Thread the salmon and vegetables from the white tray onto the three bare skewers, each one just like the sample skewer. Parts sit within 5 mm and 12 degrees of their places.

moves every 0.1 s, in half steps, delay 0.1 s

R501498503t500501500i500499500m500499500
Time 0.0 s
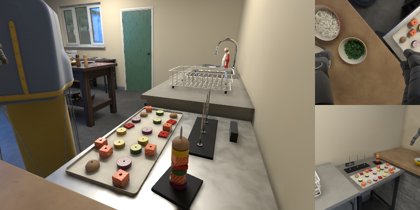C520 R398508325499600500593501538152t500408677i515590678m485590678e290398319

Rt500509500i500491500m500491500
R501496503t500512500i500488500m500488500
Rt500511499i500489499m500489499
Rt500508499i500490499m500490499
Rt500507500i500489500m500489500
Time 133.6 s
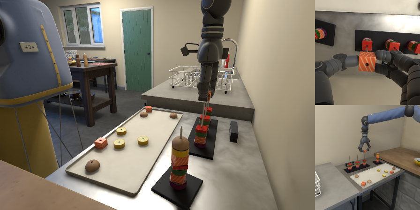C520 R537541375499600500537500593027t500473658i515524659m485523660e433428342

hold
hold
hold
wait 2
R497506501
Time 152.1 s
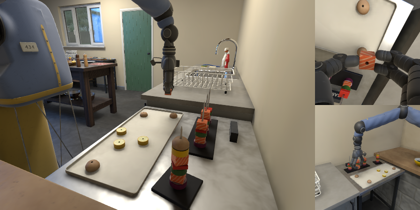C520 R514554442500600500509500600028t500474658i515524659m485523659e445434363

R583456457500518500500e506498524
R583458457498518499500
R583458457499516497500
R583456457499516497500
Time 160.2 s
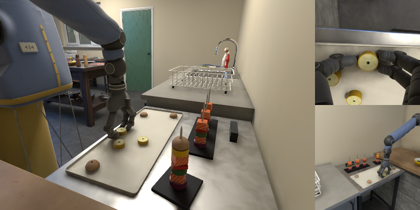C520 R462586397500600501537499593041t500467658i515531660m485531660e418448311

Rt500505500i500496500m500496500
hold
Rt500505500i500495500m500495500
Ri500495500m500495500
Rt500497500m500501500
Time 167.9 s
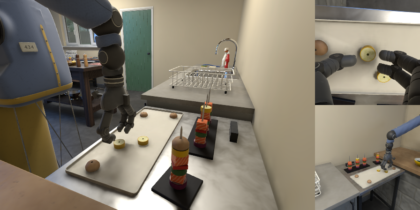C520 R465576374499600500537500593042t500467659i515531660m485531660e403442299

R499510504501500498500
R499524502499500497500
R499534502499500497500
R499536502
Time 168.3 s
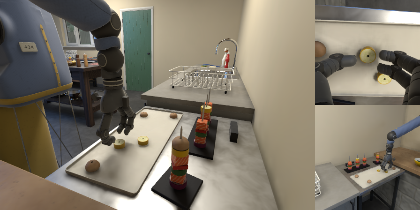C520 R465580374500600500537500593042t500467659i515531660m485531660e404445299

R497530503
R499518504
R499508504
hold
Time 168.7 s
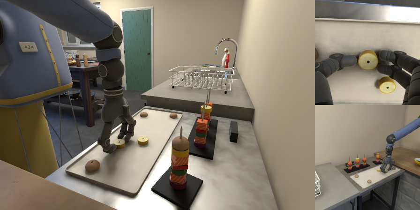C520 R465585374501600500537500593042t500467659i515531660m485531660e405448299

hold
hold
Rt500506500i500495500m500495500
hold
Ri500495500
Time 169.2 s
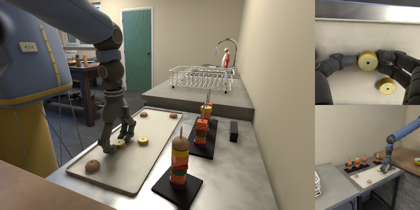C520 R465586374501600500537500593040t500468659i515531660m485530660e405449299

Rt500503500i500495500m500495500
Rt500498500i500499500m500499500
Rt500500498i500499499m500499499
Rt500502498i500499499m500499499
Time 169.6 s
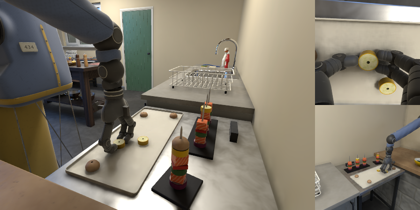C520 R465586374501600500537500593033t500471659i515526660m485526660e405449299

hold
R499486502t500504499i500497499m500497499
R499466502e490482499
R506440502e485464501
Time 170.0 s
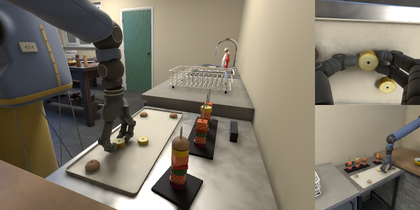C520 R465584374501600500537500593031t500472658i515526660m485526660e405448299

R518416502e483454505
R542410502m500497499e497456516
R567424503e516466527
R587440501e532474537
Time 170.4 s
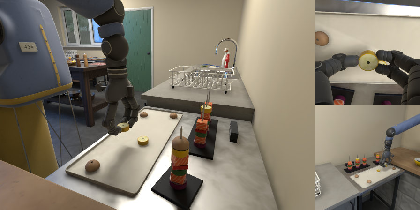C520 R471568374501600500537499593031t500472658i515526660m485526660e402439300

R597446501e540478544
R599448501e543480547
R597450501500500500500e544484550
R597450501e546486555
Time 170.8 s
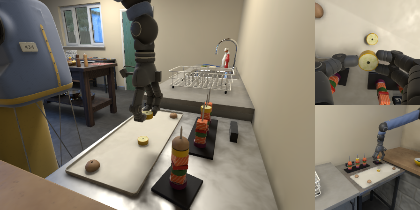C520 R496555374500600501537499593031t500472658i515525660m485526660e412431312

R597450501498500499500e548488557
R597448501e550488562
R597450501e551488567
R597458501
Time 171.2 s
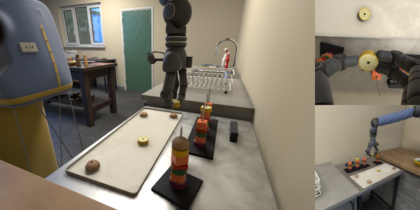C520 R517545374499600501537500593031t500472658i515525660m485526660e422428326

R597470501498500499500
R582486502
R556500503
R531502503
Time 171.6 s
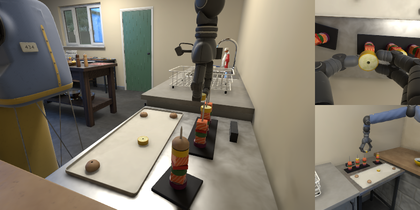C520 R535542374498600500537500593031t500472658i515525660m485526660e433430339

R511500500
hold
hold
hold
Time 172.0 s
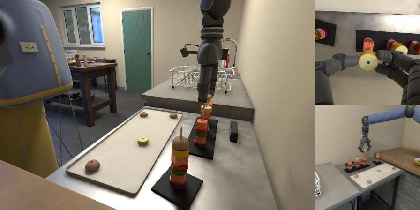C520 R536542374499600500537500593031t500472658i515525660m485526660e433430340

hold
hold
R496498505
hold
hold
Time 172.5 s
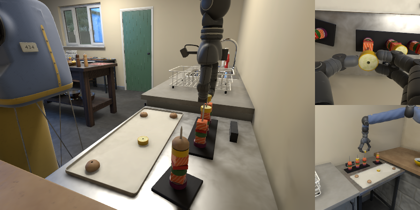C520 R536542374499600500537500593031t500472658i515525660m485526660e433430340

hold
R499504502
R500514500
R499524502e511518504
R499532502e512522502
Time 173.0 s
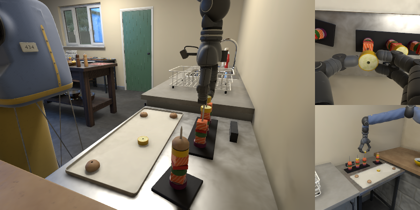C520 R537545374499600500537500593031t500472658i515525660m485526660e434432340

R499542504e511530498
R497548503e514536496
R497544501e513534498
R499536502e510530497
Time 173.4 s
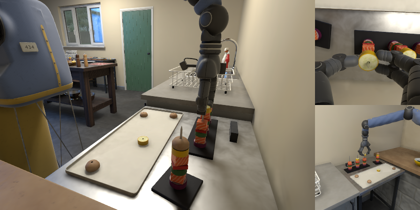C520 R537555374499600500537500593031t500472658i515526660m485526660e436437339

R499526504e509524499
R497518503e508520501
R497508503e506514502
hold
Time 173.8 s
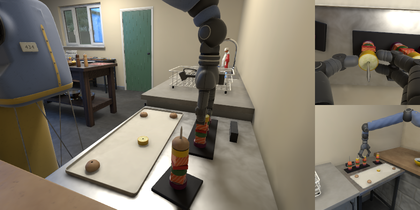C520 R537560374499600500537500593031t500472658i515525660m485526660e437440339

hold
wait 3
Rt500501500i500498499m500498499
Rt500499500i500499500m500499500
R499494502t500498500i500502500m500502500
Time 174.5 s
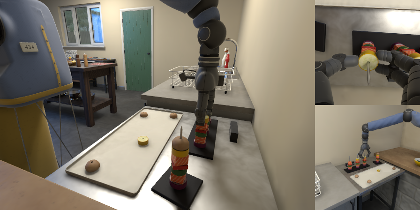C520 R537560374500600500537500593031t500472658i515525660m485526660e437440339

R497490503t500497500i500503500m500503500
R494480504t500496500i500505500m500505500
R489472507t500497500i500504500
R467474516i500503500
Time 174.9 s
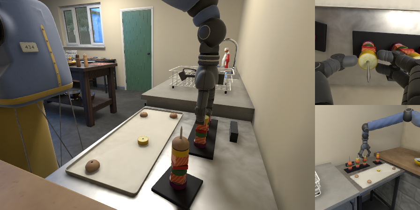C520 R536559374499600500537500593037t500469658i515528660m485529660e436439339

R439486523
R416504521e464494451
R404522519502500501500e463502444
R402534514e463512442
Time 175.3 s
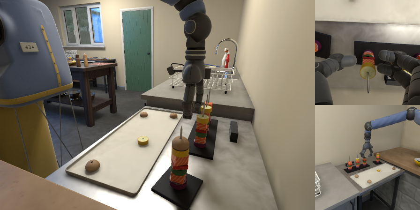C520 R525556377500600499537500593042t500467658i515531660m485531660e430436331

R403538510e464518445
R404540508e466522447
R402540508e465522449
R406538507e467520454
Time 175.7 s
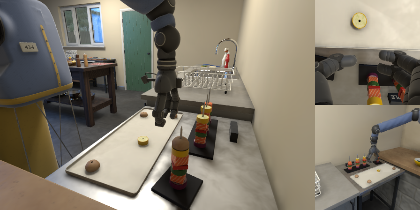C520 R504565379500600500537500593042t500467658i515531660m485531660e421438319

R417538507
R445534506
R471530504
R490516503
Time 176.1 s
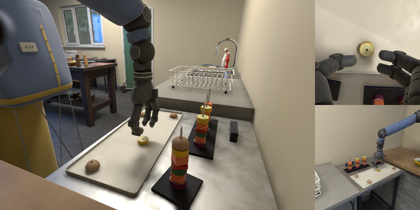C520 R487573380500600500537500593042t500467658i515531660m485531660e415442311

hold
hold
R497496503
R497500503
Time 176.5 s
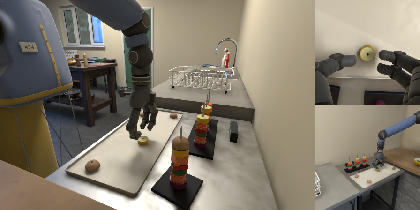C520 R486576380499600500537500593042t500467658i515531660m485531660e415443310

R499512502
R499524502501500498500
R499532502
R497536501e507522498
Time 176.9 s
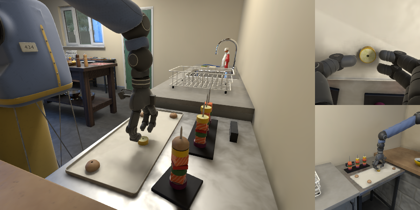C520 R486579380500600501537499593042t500467658i515531660m485531660e416445310

R497530501
R499520504
R497508503
hold
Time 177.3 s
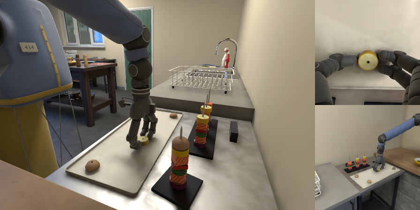C520 R486586380500600501537499593042t500467658i515531660m485531660e418449310

hold
hold
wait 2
R500496500
hold
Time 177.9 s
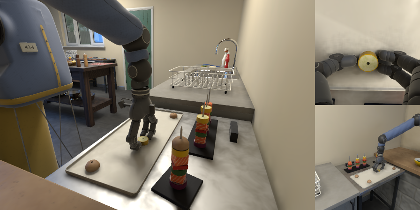C520 R485586380500600501537499593042t500467658i515531660m485531660e418449310

R499496502
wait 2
Rt500506500i500496500m500496500
Rt500507500i500495500m500495500
hold
Ri500495500m500495500
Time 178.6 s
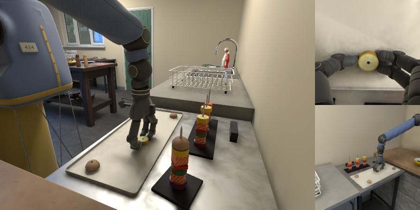C520 R486586380500600501537499593034t500471658i515528660m485528660e418449310

Rt500498500i500500501m500499500
Rt500499499i500499499m500499499
R499494502t500502499i500499499m500498499
R499478502t500503499i500498499
R501456504t500504499i500497499
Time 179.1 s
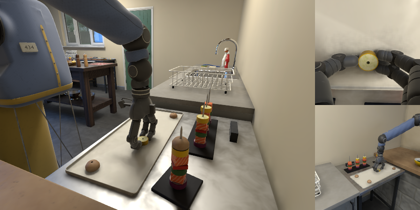C520 R486585380500600501537499593032t500472658i515526660m485526660e417448310

R507430509m500497499e492464506
R522414516e498454516
R547418529e517460536
R567434543e538472554
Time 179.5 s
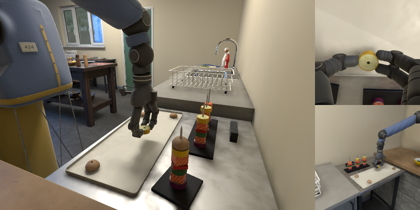C520 R489570382501600501537499593031t500472658i515525660m485526660e417439314

R580448550e549482564
R584454551e554486570
R584458549e552488574
R584456551
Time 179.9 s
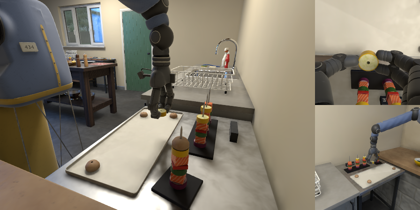C520 R506560392499600501537499593031t500472658i515525660m485526660e428434329

R584454551498500499500
R582456550
R585456554
R584458551e545496595
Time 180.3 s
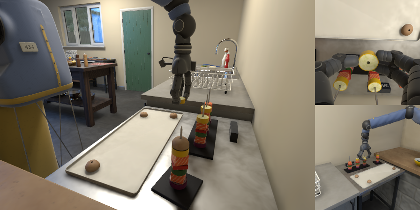C520 R523552401499600500537500593031t500472658i515525660m485526660e436433342

R586456552
R584458551
R582470550
R575484546
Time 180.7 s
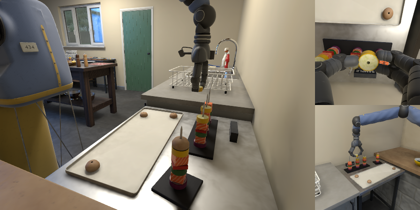C520 R544542414499600501537500593031t500472658i515525660m485526660e447433369

R558496535
R536502523
R516502510
hold
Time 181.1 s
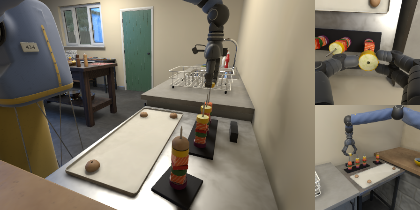C520 R555542420499600500537500593031t500472658i515525660m485526660e451437381

hold
hold
hold
hold
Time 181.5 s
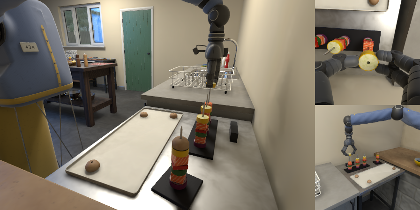C520 R555542420500600500537500593031t500472658i515525660m485526660e451437382

R497498503
hold
R497498503
hold
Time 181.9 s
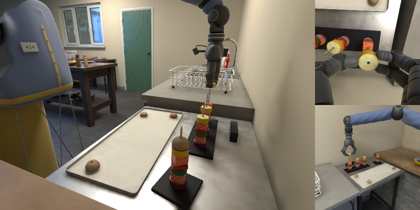C520 R555542421500600500537500593031t500472658i515525660m485526660e451437382

hold
R497504503
R497514501
R497524501499500502500
R497532501
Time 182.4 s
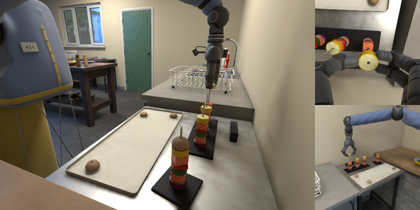C520 R555544421500600500537500593031t500472658i515525660m485526660e452438381

R497542503e511528506
R497550501
R497546503
R497538501
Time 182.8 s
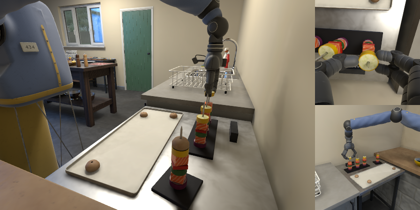C520 R555553420499600500537500593031t500472658i515525660m485526660e453443381

R497526501
R497518503
R497508503
hold
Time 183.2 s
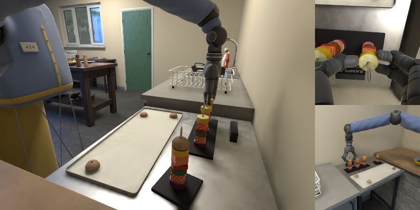C520 R555560420499600500537500593031t500472658i515525660m485526660e454447380

hold
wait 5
R497494501t500502499i500499500m500498499
Rt500500499i500499500m500499500
R497494503t500498500i500502500m500502500
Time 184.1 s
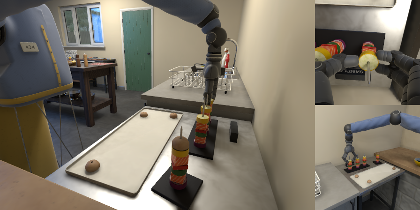C520 R555560420499600500537500593031t500472658i515526660m485526660e454447380

R497492503t500497500i500503500m500503500
R497482503t500496501i500504500m500504500
R489472507t500497500m500503500
R464474517i500503500
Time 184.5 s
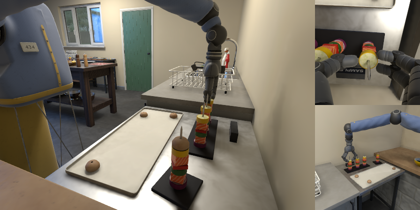C520 R554557421499600500537500593039t500468658i515529660m485530660e454445379

R438484525t500499500e482476460
R415500529m500501500e479480446
R403512534e480492442
R398522532e482502443
